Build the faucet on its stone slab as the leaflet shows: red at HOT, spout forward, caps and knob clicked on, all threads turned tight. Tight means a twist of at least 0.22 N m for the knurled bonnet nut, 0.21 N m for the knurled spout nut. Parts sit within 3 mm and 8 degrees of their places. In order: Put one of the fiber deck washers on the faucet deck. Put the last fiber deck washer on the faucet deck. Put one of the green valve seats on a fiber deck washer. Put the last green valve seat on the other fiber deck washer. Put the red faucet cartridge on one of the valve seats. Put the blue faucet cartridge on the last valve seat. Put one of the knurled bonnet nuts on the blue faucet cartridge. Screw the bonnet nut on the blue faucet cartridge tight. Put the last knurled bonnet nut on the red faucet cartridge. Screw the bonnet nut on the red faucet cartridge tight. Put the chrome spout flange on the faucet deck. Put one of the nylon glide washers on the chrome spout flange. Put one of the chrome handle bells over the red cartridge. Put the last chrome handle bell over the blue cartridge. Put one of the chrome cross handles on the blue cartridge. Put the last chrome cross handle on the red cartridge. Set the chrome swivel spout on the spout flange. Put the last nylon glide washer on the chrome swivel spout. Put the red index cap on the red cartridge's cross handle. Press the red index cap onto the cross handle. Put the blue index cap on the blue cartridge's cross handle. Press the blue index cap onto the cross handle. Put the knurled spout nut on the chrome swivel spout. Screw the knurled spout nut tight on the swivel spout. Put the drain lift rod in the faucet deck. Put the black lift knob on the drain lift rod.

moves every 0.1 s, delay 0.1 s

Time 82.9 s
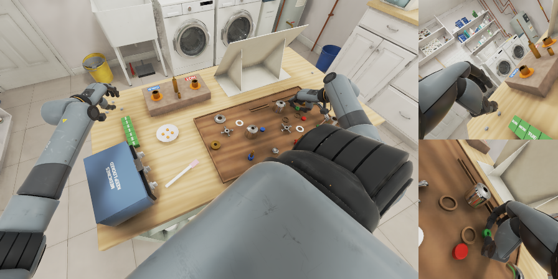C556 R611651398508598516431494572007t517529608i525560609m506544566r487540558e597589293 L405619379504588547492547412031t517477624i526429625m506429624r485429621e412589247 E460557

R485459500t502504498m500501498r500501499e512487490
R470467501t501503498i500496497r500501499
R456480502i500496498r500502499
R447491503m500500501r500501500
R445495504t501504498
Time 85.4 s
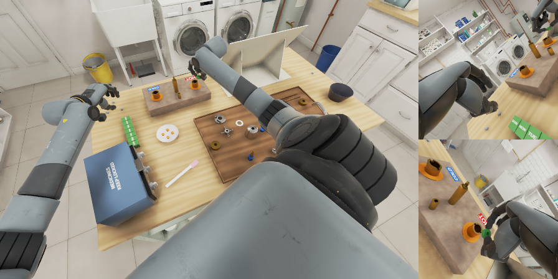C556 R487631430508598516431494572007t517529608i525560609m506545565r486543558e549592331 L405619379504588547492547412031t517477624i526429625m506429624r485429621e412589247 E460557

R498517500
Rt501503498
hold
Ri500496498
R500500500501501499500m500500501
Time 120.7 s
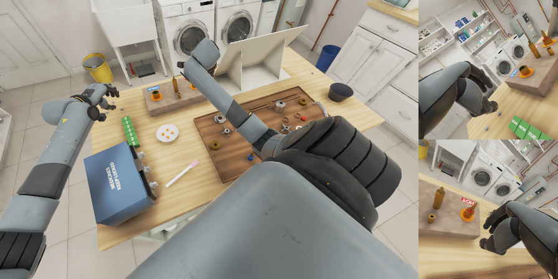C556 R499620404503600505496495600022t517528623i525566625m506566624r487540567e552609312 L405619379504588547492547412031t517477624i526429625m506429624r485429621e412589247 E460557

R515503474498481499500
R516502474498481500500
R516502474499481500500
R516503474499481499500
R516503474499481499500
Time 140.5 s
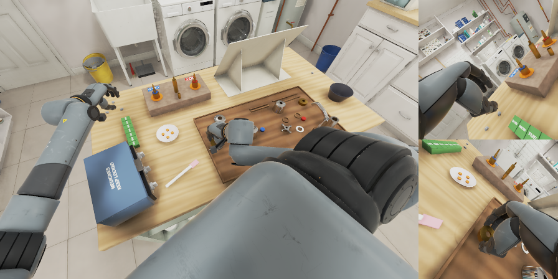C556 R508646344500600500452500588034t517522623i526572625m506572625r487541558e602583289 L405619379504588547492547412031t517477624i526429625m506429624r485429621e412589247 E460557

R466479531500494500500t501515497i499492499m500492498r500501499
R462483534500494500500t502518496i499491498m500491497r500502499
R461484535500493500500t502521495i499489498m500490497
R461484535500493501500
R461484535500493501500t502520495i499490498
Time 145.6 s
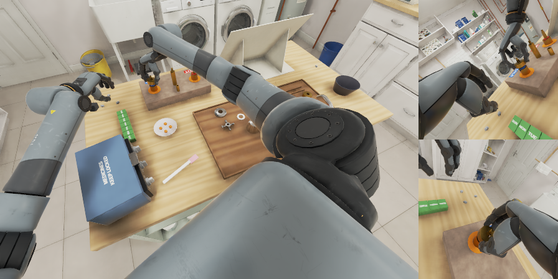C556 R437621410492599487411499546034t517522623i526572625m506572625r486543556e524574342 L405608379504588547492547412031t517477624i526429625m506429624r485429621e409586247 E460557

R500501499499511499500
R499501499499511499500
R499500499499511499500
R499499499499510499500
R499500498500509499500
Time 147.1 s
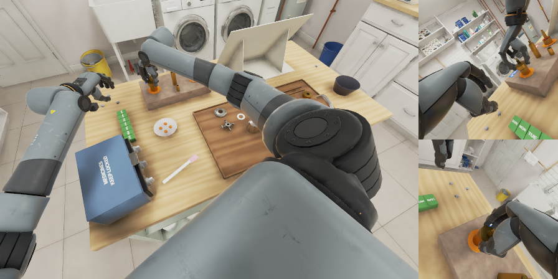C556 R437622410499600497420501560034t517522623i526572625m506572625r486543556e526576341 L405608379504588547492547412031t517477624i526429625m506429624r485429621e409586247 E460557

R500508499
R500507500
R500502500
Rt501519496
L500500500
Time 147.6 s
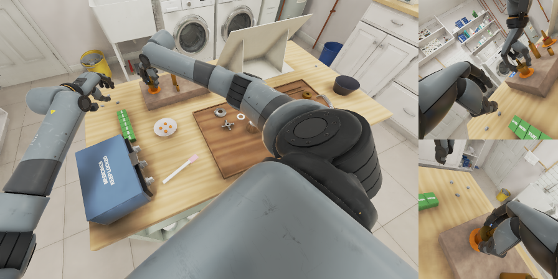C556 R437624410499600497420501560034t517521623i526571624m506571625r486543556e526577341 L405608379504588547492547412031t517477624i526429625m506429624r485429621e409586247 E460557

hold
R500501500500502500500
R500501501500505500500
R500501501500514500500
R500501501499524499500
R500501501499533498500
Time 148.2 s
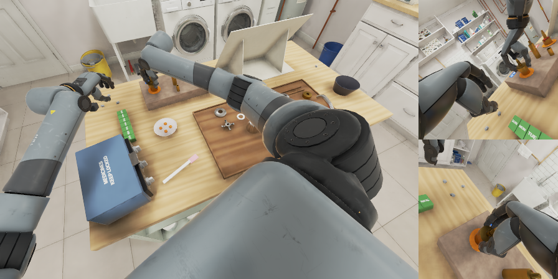C556 R437624410499600497433502575034t517521623i526571624m506571625r486543556e526579340 L405608379504588547492547412031t517477624i526429625m506429624r485429621e409586247 E460557

R500501501499540498500e485504494
R500502500500542499500
R500502500500543499500
R500502500499543498500
R500502500499541498500t502517496i500492499
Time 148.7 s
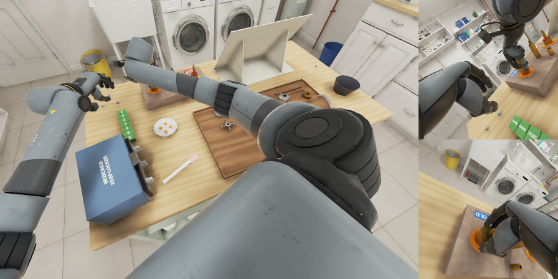C556 R437624410498600497504503600034t516521624i526571624m506571624r486543556e512579336 L405608379504588547492547412031t517477624i526429625m506429624r485429621e409586247 E460557

R501502500499532498500
R501503500499521499500t501513497i500494499m500495498
Rt500505499i500498499m500498499
R501502499500499499500t500499500i500501500m500501500 L501500501
R501502500500485500500i500501500m500501500
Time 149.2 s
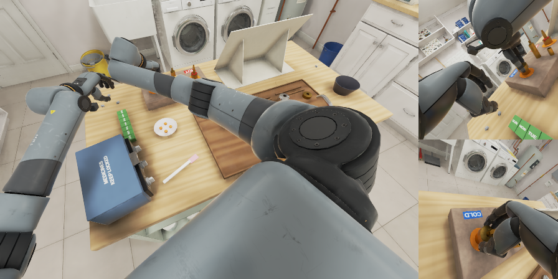C556 R437624410499600498536503593035t516521623i526572624m506572624r486543556e501574332 L405608379504588547492547412031t517477624i526429625m506429624r485429621e409586247 E460557

R501502500500472501500t500498500i500502500m500502500e537513513
R501500500500461501500t500498500i500502500m500502500
R501499500500454501500t500498500m500502500
R500498500500451502500
R500498499501450502500r500499503
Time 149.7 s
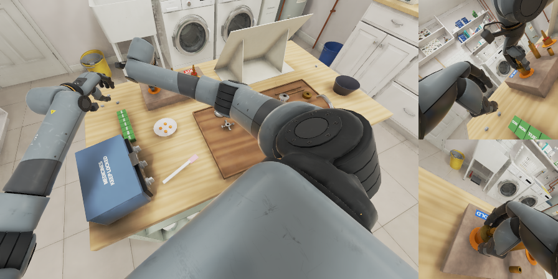C556 R437625410500600497474503596041t517518624i526575624m506575624r486543556e517580337 L405608379504588547492547412031t517477624i526429625m506429624r485429621e409586247 E460557

R500498500501451502500r500499505
R500499500500452502500t500501500r500499505
R499498500500455503500r500499505e497481508
R499498501500457503500r500499505
R499498501501464502500t500505500i500495500m500495500r500499505
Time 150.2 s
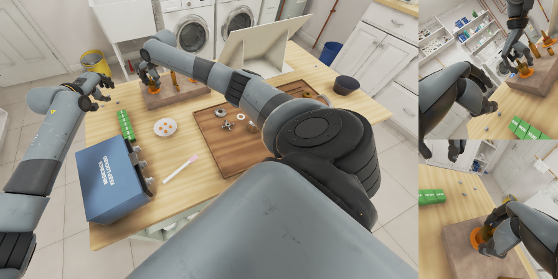C556 R437625410500600497406501534041t517518624i526575625m506575624r487541564e522572342 L405608379504588547492547412031t517477624i526429625m506429624r485429621e409586247 E460557

R498498500500474502500t500505500
R499498499500485501500t500501500
R499498499500496500500t500509498r500500499
R501499500500509500500t501522495i499493499m500494498r500500497
R501499501500522499500t503533490i499488497m500488496
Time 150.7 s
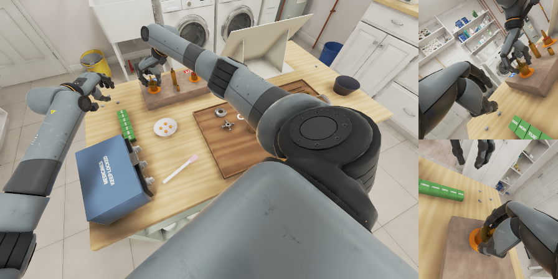C556 R437625410499600497401500515035t516520623i526571625m506572624r487541566e517569341 L405608379504588547492547412031t517477624i526429625m506429624r485429621e410586247 E460557

R500499500499533499500m500488495r500500497
R499499500499541499500t503529491i499485496m500486495r500500497e519528492
R499499500500546499500t503525493i499487497m500488496
R500499500500548499500t503522494i499489497m500490497r500500497
R500499500499549498500t503519496i499491498m500492498r500500497
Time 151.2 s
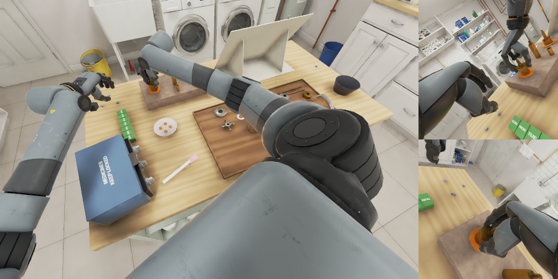C556 R437625410499600497431502573033t516522623i526571625m506571624r487541562e525579339 L405608379504588547492547412031t517477624i526429625m506429624r485429621e409586247 E460557

R500499500499550498500t503516497i499493499m500493499
R500500500499550498500t502514497i499494499m500494498r500501497
R500500500499550498500t502513498m500494499
R500500500499544498500t502512498i500495499m500495499
R500500499499531498500m500496499r500501499
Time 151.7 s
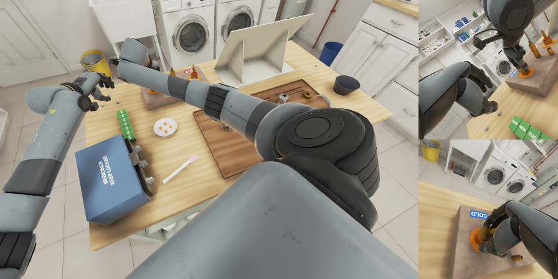C556 R437625410498600497523503597035t516520624i526571625m506571624r487542557e506578333 L405608379504588547492547412031t517477624i526429625m506429624r485429621e409586247 E460557

R500500499499517498500t501507499i500498500m500498499
R500500499499505499500t500501500i500500501m500499500r500500501
R501500499500493500500t500499500i500501500m500501500r500499501
R501500500500479500500t500498500i500501500m500501500
R501500500500468500500t500498500i500502500m500502500
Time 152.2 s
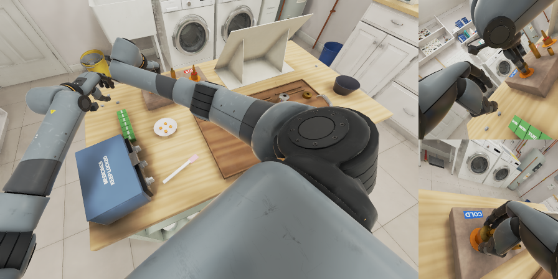C556 R437624410499600497523503597038t516518624i526573625m506573625r487541558e505578332 L405608379504588547492547412031t517477624i526429625m506429624r485429621e410586247 E460557

R501500500500458501500t500498500i500503500m500503500
R501500499500453502500t500498500m500502500e543508512
R501499499501451502500r500500502
R501499500501450502500t501500500r500499505
R500500500500450502500r500499506
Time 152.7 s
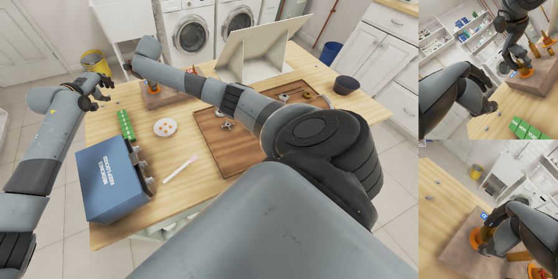C556 R437625410500600497449502586043t516516624i526575625m506575625r487541559e521582337 L405608379504588547492547412031t517477624i526429625m506429624r485429621e409586247 E460557

R500500500500452502500t501502500r500499506
R499500500500455502500r500500504
R500499501500459502500t500504500i500496500m500496500r500500503
R499498500500468502500t500506500i499495500m500495500
R499498499500480501500t500506499i500497499m500498499
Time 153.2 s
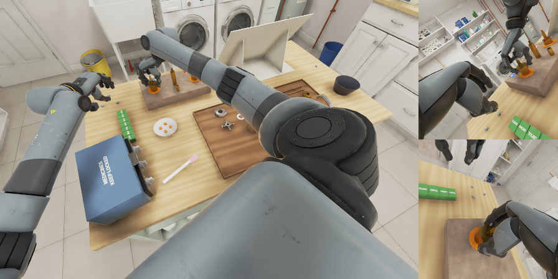C556 R437625410500600497402500521039t517519624i526574625m506574625r487540566e519573341 L405608379504588547492547412031t517477624i526429625m506429624r485429621e409586247 E460557

Rt501517496i499493498m500494498r500500498
R500499500500504500500t502528492i499488497m500490496r500500497
R500499501499517500500t503532490i499486497m500488496e524512503
R500499500499529499500m500488496r500500497e531520501
R500499500500538499500i499485497m500487496r500500497e526528494
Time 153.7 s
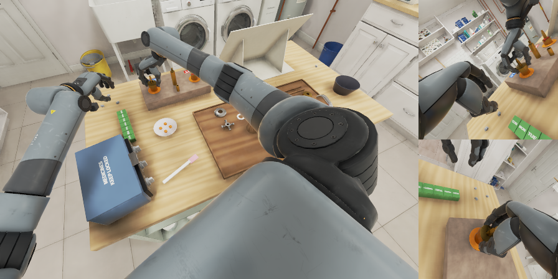C556 R437625410500600496405501532033t516522623i526572624m506571624r487540563e521573341 L405608379504588547492547412031t517477624i526429625m506429624r485429621e409586247 E460557

R499499500500544499500t503526493i499486497m500489497
R499499500499548499500t503524493i499487497m500490497r500500497
R499499500499550498500t503521495i499490498m500492498
R499500500500549498500t502517496i499492498m500494498r500501497
R500500500500549498500t502514497i499493499m500495499
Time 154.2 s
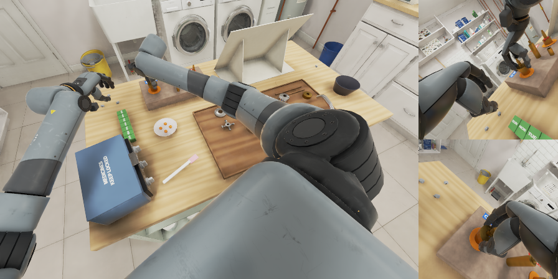C556 R437625410499600496456503590034t516521624i526572625m506571624r487540560e523582337 L405608379504588547492547412031t517477624i526429625m506429624r485429621e409586247 E460557

R500500500499550498500t502513497i500495499m500496499r500501498
R499500500499547498500r500501498
R499500500499536498500t502516497i500494499
R500500499499523498500t503520496i499492499m500494499r500501499
R500500499499511498500t504522495i499491498m500492498
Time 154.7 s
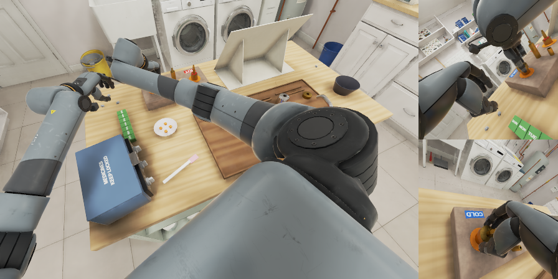C556 R437625410498600497533503594035t516520624i526571624m506571624r487542557e503578332 L405608379504588547492547412031t517477624i526429625m506429624r485429621e410586247 E460557

Ri499490498r500501500
R500500500500501500500t503517496i499491498m500493498
Rt503513497i499494499m500496499
Rt503514497m500495499
R500500500499499500500t502511498i500495499m500496499
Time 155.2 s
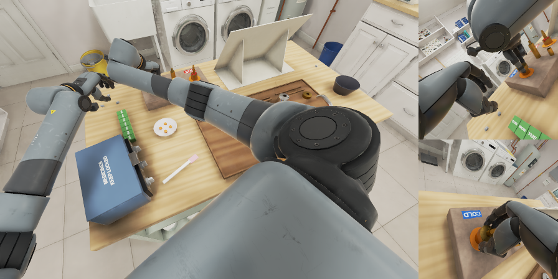C556 R437625410499600498539502592035t517520624i526572625m506571624r486543556e498575330 L405608379504588547492547412031t517477624i526429625m506429624r485429621e409586247 E460557

R500500500499498500500t500504500i500498500m500499500
R500501500500495500500t499500500i500501500m500501500
R500501500500484501500t500499500i500501500
R500500500500472501500t500499500i500502500m500502500
R501499500500462501500t500498500i500502500m500502500e543515513
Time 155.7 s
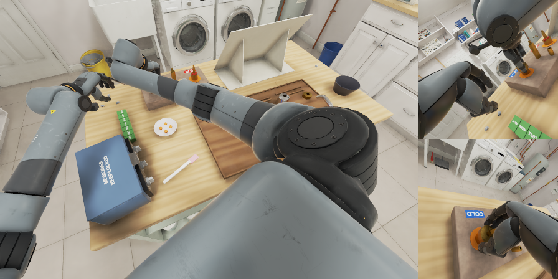C556 R437625410499600497522503598038t516519624i526573625m506573624r486543556e503578331 L405608379504588547492547412031t517477624i526429625m506429624r485429621e410586247 E460557

R501499500500455502500t500498500m500502500
R501500500500451502500
R501499500501451502500r500499501
R500499500501451502500r500499505
R500499500500451502500t500501500
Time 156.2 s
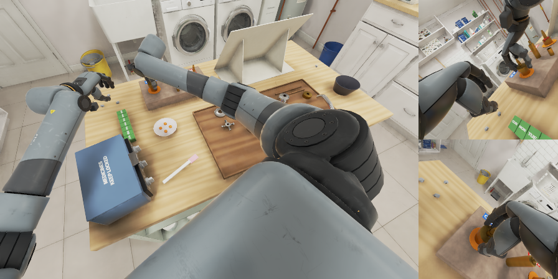C556 R437625410500600497440502580042t516517624i526575625m506575624r486542557e522582337 L405608379504588547492547412031t517477624i526429625m506429624r485429621e409586247 E460557

R500499500500454502500r500499505
R500499501500457502500t501502500i500499500m500499500r500498507e481472508
R499499501500465502500t500506500i500495500m500495500
R499498500500475502500
R499500498499487501500t500505499i500498500m500499500
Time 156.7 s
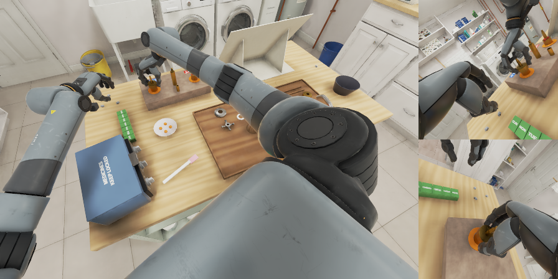C556 R437625410499600497401499512036t517519624i526573625m506572624r487540567e515569341 L405608379504588547492547412031t517477624i526429625m506429624r485429621e409586247 E460557

R500499499500498500500t501517496i500494498m500495498r500500498
R500499500500512499500t503529492i499488497m500490496r500500497
R500499500499525499500t503529491m500489496
R500499499499535499500t503529491i499486497m500488496r500500497e528527496
R499499500500542499500t503527492r500500497
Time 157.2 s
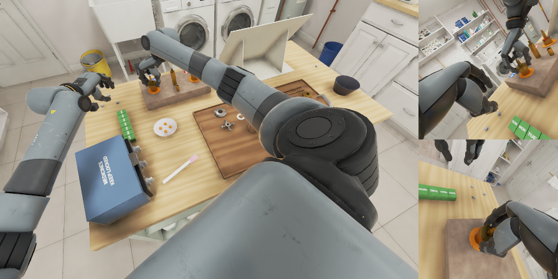C556 R437625410500600496406501533033t516522623i526572624m506571624r487540564e520573341 L405608379504588547492547412031t517477624i526429625m506429624r485429621e409586247 E460557

R499499500500547499500t503525493i499487497r500500497
R500499500499549499500t503524494i499489498m500490497r500500497
R500500500499549498500t503521495i499491498m500492498r500500497
R499500500499549498500t503518496i499492498m500493498
R499500500499550498500t503515497i499493499m500494499r500501498
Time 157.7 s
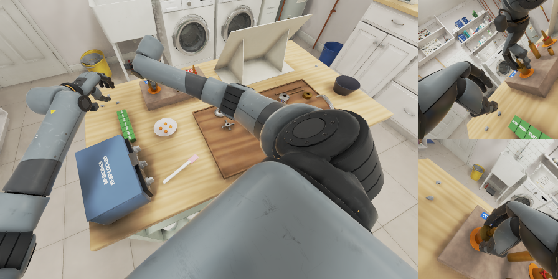C556 R437625410498600496474503597034t516521624i526571624m506571624r487540559e518583336 L405608379504588547492547412031t517477624i526429625m506429624r485429621e409586247 E460557

R500500500499550497500t503514497i500494499m500495499r500501498
R500500500500541497500
R499501500500528498500t502514497i500495499m500496499r500501499
R500500500499514499500t501507499i500498500m500498500
R500500500499503499500t501500500i500501500m500499500r500500501
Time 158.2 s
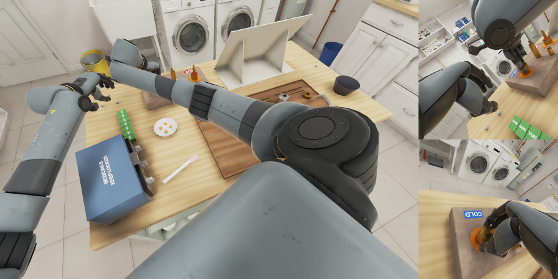C556 R437625410499600498535503593034t515521624i526571624m506571624r487541557e501577331 L405608379504588547492547412031t517477624i526429625m506429624r485429621e410586247 E460557

R500500500500490500500t501499500i500501500m500501500
R501500500500477500500t501498500i500502500m500502500
R501500500500466501500t500498500i500502500m500502500
R501500500500457501500t500498500i500502500m500502500e543513512
R501500499500452501500t499498500i500501500
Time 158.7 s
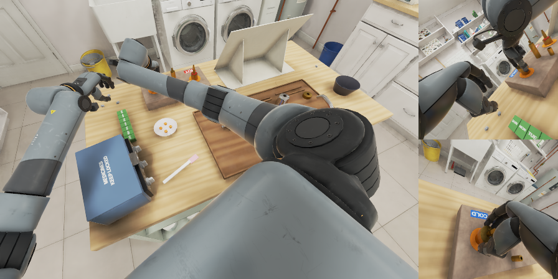C556 R437625410499600497499503600040t516518624i526574625m506574624r487541558e509581333 L405608379504588547492547412031t517477624i526429625m506429624r485429621e410586247 E460557

R501499499500451502500t500498500r500499502
R501499500500451502500t501500500i500501500r500499505
R500500500501450502500t501501500r500499506
R500499500501452503500r500500505
R500499501500455502500r500500503
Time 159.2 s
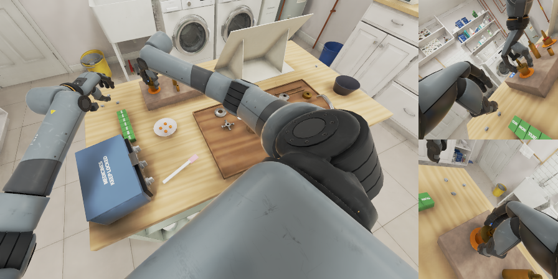C556 R437625410500600497415501552042t517517624i526575625m506575624r487540564e524579339 L405608379504588547492547412031t517477624i526429625m506429624r485429621e409586247 E460557

R500499501500461502500t500505500i500496500m500496500r500500503
R499499500500471502500t500506500m500495500
R499499499500482501500i500495500
R499499499500494500500t500510498m500498499r500500499
R500499500499506499500t501523494i499492498m500493497r500500497e510502501
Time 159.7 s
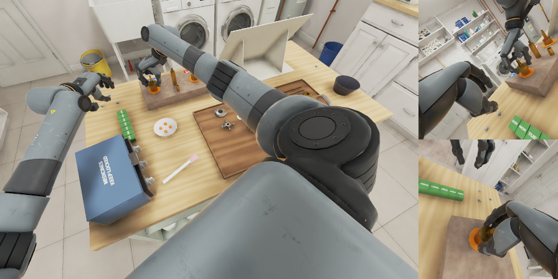C556 R437625410499600497400499509036t517519624i526572625m506571625r487540567e513569340 L405608379504588547492547412031t517477624i526429625m506429624r485429621e410586247 E460557

R501500501499520499500t503533490i499488497m500488496
R500500500500531499500t503529491i499489497m500488496r500500497e530526498
R500499500500540499500i499487497m500487496r500500497e523529492
R500499500499545499500t503526493i499488497r500500497
R500499500499548499500t503524494i499489498m500488497r500500497
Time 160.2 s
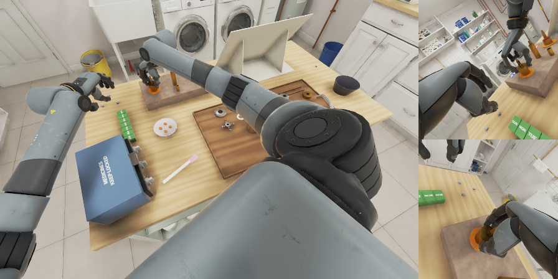C556 R437625410500600496418502557033t517522623i526571624m506572624r487540562e523578339 L405608379504588547492547412031t517477624i526429625m506429624r485429621e409586247 E460557

R499500500500549499500t502522494i499490498m500490497r500500497
R500500500500550498500t502519496i499492499m500492498
R500500500499550498500t502516497i500494499m500493499r500501498
R500501501499549498500t502514497i500494499m500494499r500501498
R500501500499545498500t502513497i500496499m500495499
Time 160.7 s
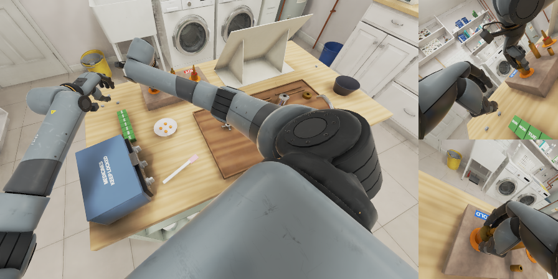C556 R437625410498600497495503600035t516520624i526571625m506571624r487540559e515583334 L405608379504588547492547412031t517477624i526429625m506429624r485429621e409586247 E460557

R500501499499534498500t502512498r500501499
R500501500499520498500t501508499i500498500m500497500
R500501500499507499500t500502500i500499500m500499500
R501500499499495500500t500499500i500501500m500501500r500499501
R501500499499482500500t500499500i500501500
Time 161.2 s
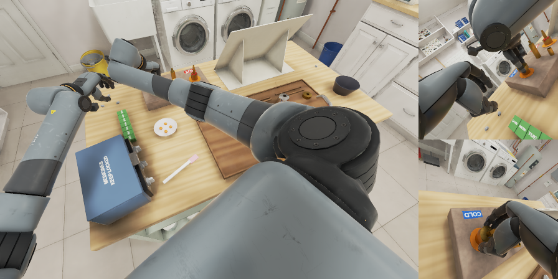C556 R437625410499600498536502593036t516519624i526572625m506572625r487542557e499576330 L405608379504588547492547412031t517477624i526429625m506429624r485429621e410586247 E460557

R501500500500470501500t500498500i500502500m500502500
R500500500500460502500t500498500i500502500m500502500e543516512
R501499500501454502500t500497500i500502500m500503500
R501499500501451502500t500498500m500501500r500500502
R501499500501450502500t501500500r500500505
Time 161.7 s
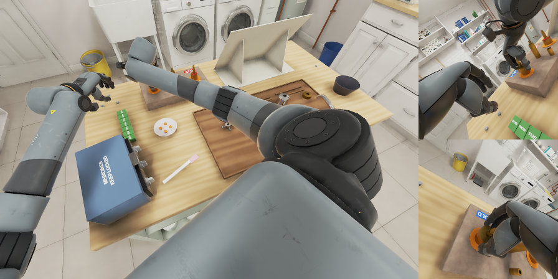C556 R437625410500600497461503592043t516516624i526575625m506575625r487540558e520583336 L405608379504588547492547412031t517477624i526429625m506429624r485429621e409586247 E460557

R500499500500450502500r500499506
R499499500500452502500t500502500r500500506
R499499500500454502500
R500499501500457502500t500503500i500498500m500498500r500500503e480470508
R499498500500466502500t500506500i500495500m500495500
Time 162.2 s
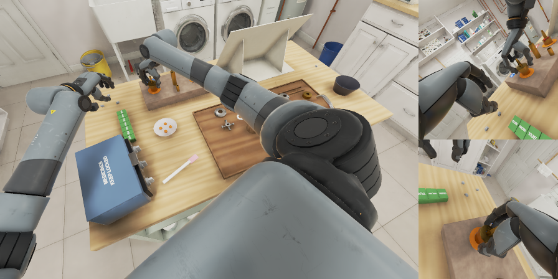C556 R437625410500600497404501529041t517518624i526575625m506575625r487540566e520574340 L405608379504588547492547412031t517477624i526429625m506429624r485429621e409586247 E460557

R499498500500477502500t500505499i500498500m500498500
R499499499500488501500t501515497i500494499m500494498r500501498
Rt502526493i499489497m500490496r500500497
Rt503532490i499486496m500487495
Rt503529491m500488496r500500497
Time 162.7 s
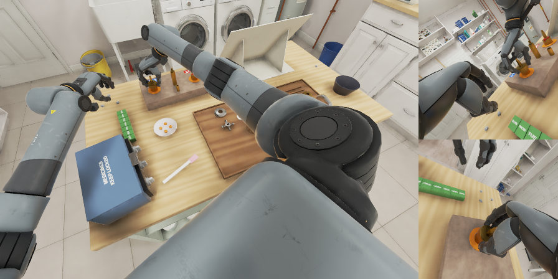C556 R437625410499600497400500508033t517522623i526572624m506571624r487540564e512567340 L405608379504588547492547412031t517477624i526429625m506429624r485429621e409586247 E460557

Ri499486497m500488496r500500497
R499498500500502500500t502527492r500500497
R499499500500505500500t502525493i499487497m500489497r500500497
R499499500500515499500t502523494i499489498m500490497r500500497
R500499500500527499500t502520495i499491498m500492498
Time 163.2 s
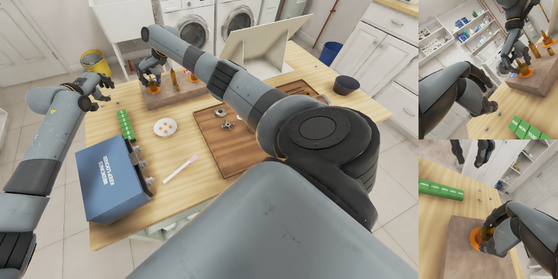C556 R437625410500600497402501518033t516522623i526572624m506571624r487540560e516571341 L405608379504588547492547412031t517477624i526429625m506429624r485429621e409586247 E460557

R500499500499537499500t502518496i499492498m500493498r500501498e527528495
R500499500499544499500t502515497i499493499m500494499r500501498
R500500500500547499500t502514497m500495499
R500500500500549499500r500501499
R500500500499550499500
